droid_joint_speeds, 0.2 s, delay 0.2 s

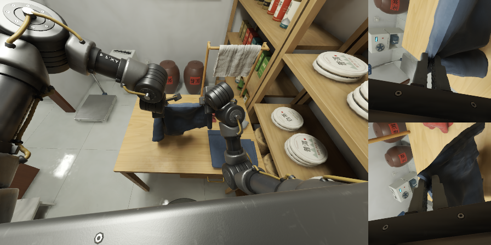R joints 23 -4 -10 119 -24 -106 122, 570 -156 1149, 62 0 -79, -79 0 -62, 9. L joints 104 3 -119 109 -68 -32 106, 569 63 1148, 62 0 -78, -78 0 -62, 8. Torso joints 941. Base. Head -6 54. Camera 117 -6 1627, 58 -6 -81, -10 -100 0

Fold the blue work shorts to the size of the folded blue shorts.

[-0.08, -0.03, 0.03, 0.21, 0.01, -0.09, -0.07, 0.95, 0.07, -0.08, 0.02, 0.18, -0.16, -0.03, 0.28, 0.95, 0.000, 0.246, 0.001, 0.07, 0.00, 0.00]
